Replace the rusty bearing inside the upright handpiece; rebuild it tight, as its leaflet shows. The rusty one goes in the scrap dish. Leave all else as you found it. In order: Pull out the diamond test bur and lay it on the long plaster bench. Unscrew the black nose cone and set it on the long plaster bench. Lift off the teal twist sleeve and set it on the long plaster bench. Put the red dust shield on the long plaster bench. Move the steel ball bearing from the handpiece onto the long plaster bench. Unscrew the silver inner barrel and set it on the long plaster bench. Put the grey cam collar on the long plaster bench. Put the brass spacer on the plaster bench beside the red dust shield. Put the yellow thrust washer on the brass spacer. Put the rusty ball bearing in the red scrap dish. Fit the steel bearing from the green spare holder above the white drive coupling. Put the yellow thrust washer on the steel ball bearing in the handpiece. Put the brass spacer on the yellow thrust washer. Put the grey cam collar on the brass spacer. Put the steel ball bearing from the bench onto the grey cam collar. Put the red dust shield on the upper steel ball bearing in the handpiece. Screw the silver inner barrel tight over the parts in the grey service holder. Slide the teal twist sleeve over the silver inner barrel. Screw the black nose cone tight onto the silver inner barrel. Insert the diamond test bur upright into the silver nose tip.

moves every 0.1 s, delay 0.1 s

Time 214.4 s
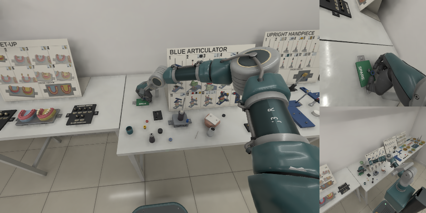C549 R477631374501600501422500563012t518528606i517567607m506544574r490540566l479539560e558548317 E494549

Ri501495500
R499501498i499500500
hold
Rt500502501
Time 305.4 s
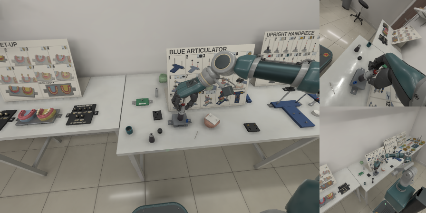C549 R523604336495600500401495511015t515531624i524561625m506562625r490542557l478541551e609539281 E494549

R499500499500534500500
R499500498501531500500
R499500498501529500500t502515496i499493498m500491496e503496493
R499500498500530500500t502512497i499494498m500492497e503508498
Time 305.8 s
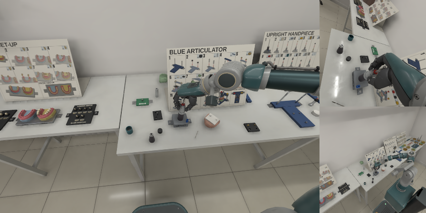C549 R523604336496600503416495553016t515531624i524562625m506561625r490543556l478542550e610533277 E494549

R499501498499532500500t502513496e503517503
R499500498500534500500t503515496i498493498m500490496e500518508
R499500499500538499500t503516495e495519517
R499500499500545499500i498492497
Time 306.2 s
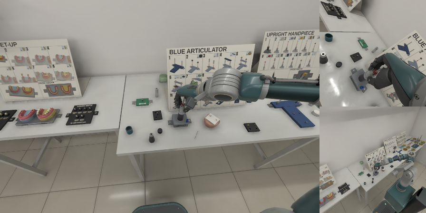C549 R523604336497600504454495589016t515531624i524562625m506562626r490543556l478542550e609540280 E494549

R499500499500552500500t501515495
R499500499500555500500
R499500499500555499500
R499500499499554499500e451494540
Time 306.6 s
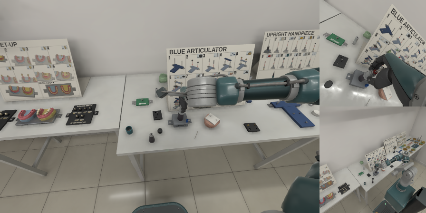C549 R523604336500600505527495596016t515530624i523562625m506561625r490543556l478542550e594538297 E494549

R499500499499554499500e448484532
R499500499499555499500e446469523
R499500499499551498500t501510497i500496499m500495498e451468515
R499499499499542499500t500502500i500499500m500499500e462479509
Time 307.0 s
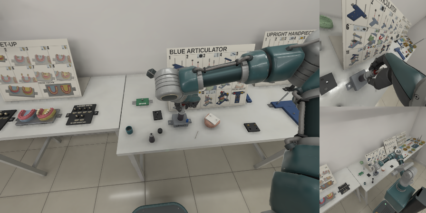C549 R523604336503600503583496556016t515530624i523561624m506561625r490543556l478542550e577531306 E494549

R499499498499525499500t500499500i500501500m500501500
R500500498499499500500t501499500i500502500m500501500
R500500498499475500500t501498500i500503500m500502500e511495493
R500500498499459500500t501498500i500503500m500503500
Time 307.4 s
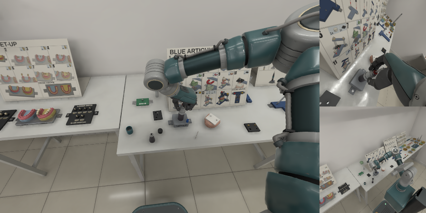C549 R524604336505600502597495525020t514528624i523562625m507563626r490543556l478542550e569525308 E494549

R499499498500450500500t500497500i500503500m500504500
R499500498500446500500
R499499498501446500500t500499500i500502501m500504500r500498504l500498504
R499500498501446500500i500502501r500499503l500499503
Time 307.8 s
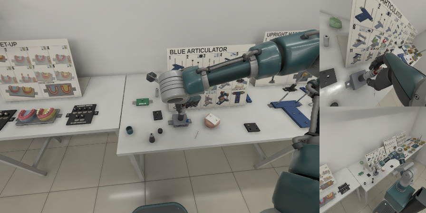C549 R524604336503600504550495586026t514524624i524566625m507567626r490543556l478542550e588525297 E494549

R499499498500447500500i500502501r500498507l501498506
R500499498500448500500r500499504l500499502
R500499499501451501500i500501500l501498503
R500499500501458501500r500500502l501499503
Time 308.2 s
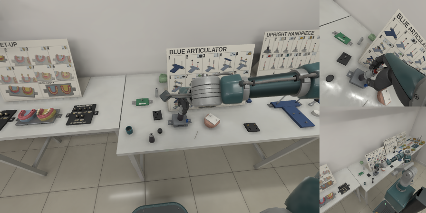C549 R523604335500600504484496599029t515525624i524568626m507569626r490541562l478540556e603532285 E494549

R499500500500464501500r500500502l501500504e514505481
R499500500500467501500r500500502l500500502
R500499501500469501500r500500502l500500501e506508493
R500498501500469501500e506519498
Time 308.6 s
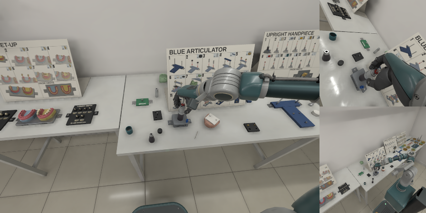C549 R523604335497600503433496574029t515525624i524568626m507569626r490541564l479539559e610535277 E494549

R500499500500469500500r500499501e504524503
R500500500501467500500e500525508
R499500499501462500500e496528514
R499499499500458500500
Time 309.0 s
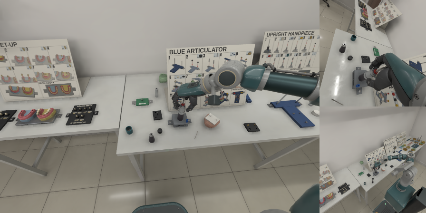C549 R523604336496600501405495530029t515525624i524569626m507569626r490540566l479539559e611546280 E494549

R499499499500453500500
R498499500500449500500
R498500500500446500500
R498500500500446500500e462502538
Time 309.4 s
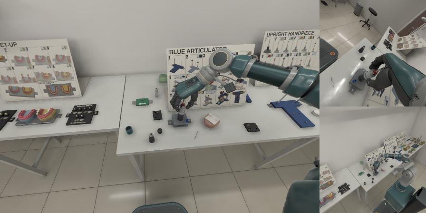C549 R523604336495600498408495461029t515525624i524569626m507569626r490540566l479539559e600551294 E494549

R499500499500446499500
R499499499501445499500t500502500i500497500m500498500e457494533
R499499499501445499500t501503499i500498499m500498499
R499499499501446498500t501508499i500496499m500496499r500501499l500501499e460489523
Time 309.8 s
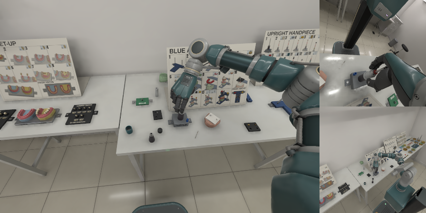C549 R523603335496600495456494411028t515525624i524568626m507569626r490540566l479539559e587550304 E494549

R499501499501454498500t500503500i500496500m500496500r500500501l500500501e466481516
R499499500501464498500t500498501m500496501r500500501l500500501e471471510
R500499499501479498500i500497500m500496500r500500501
R501499499501492498500i500499500m500495500
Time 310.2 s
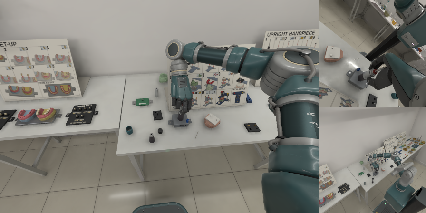C549 R523604335500600494521495402021t515528624i524564626m507564625r490540566l479539560e574543311 E494549

R501500500m500494500
Rt500502500m499500500
R499499500500500500500t500509498i500497499m499497498r500500499l500500499
Rt501515496i499494498m499494496r500500497l501500497
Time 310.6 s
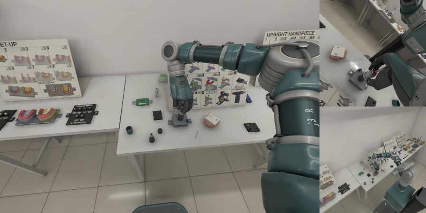C549 R523603336501600495528495404021t515527625i524563626m506562626r490540566l478539560e572541311 E494549

Rt501517495i499492497m500492496
R500500499500504499500t501511497i499494498m500494497r500500497e500496499
R500499499500515500500r500500497l501500497
R500499499500528500500i499495499m500494498r500500497
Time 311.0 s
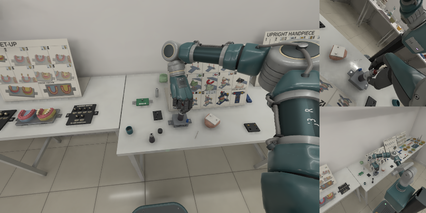C549 R523604336501600494524494403016t515530624i524562625m506561625r490540563l479539557e573540311 E494549

R500500499500541500500r500500497e525504488
R500500498500550500500t502511497r500500497l500500498
R500499498500554500500t503513496i499493498m500493497l500500498e539503477
R500500498500554500500t503515496m500492497r500501497l500501498
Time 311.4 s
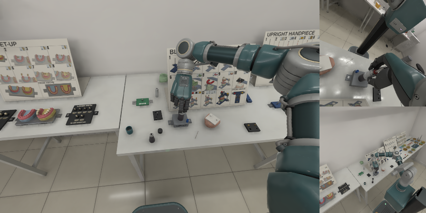C549 R523603336498600495462495408016t514530624i524561625m506561625r491540559l479539554e586542304 E494549

R500500498500554500500e541499467
R500500498500554501500l500501499
R500500498501554500500i498493498r499501499l500501499e537497461
R500500498501553500500
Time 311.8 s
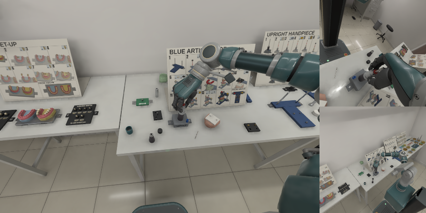C549 R523604336496600497411495454016t514530624i524561625m506561625r491541557l479540552e599541293 E494549

R499500498500548501500e524494467
R499500498500543501500t504514495m499491496r500501499l500501499
R499500498500538500500e509485480
R499500497501533500500
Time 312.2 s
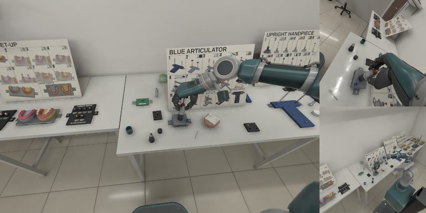C549 R523604336495600501405495530016t515531624i524562625m506561625r490542556l478541551e609536278 E494549

R499500497501530500500e504493490
R499500497500529500500e504505495
R499500497500530499500e505513499
R498500498500532499500e502516505
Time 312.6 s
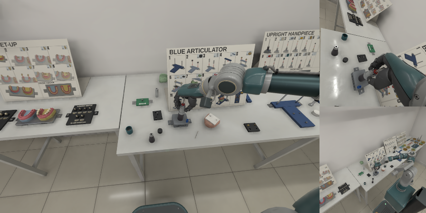C549 R523604336496600503424495565016t515531623i524562625m505561625r490542556l478542551e611535276 E494549

R498500498500534499500i499491497r500501500e497517512
R499500498500540499500e492517520
R499500498500548499500
R498500499501553499500
